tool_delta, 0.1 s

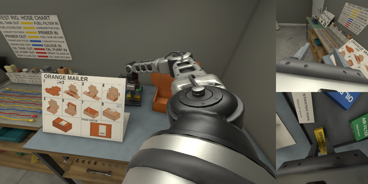R -32 467 596, 0 100 0, 20 0 98, 23. L -423 157 102, -74 34 58, 61 -1 79, 80. Base. Head -62 36. Camera 1369, 0 58 81, 100 0 0

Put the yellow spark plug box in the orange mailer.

R500500482500500500492 L500500500 B500500500 E500500
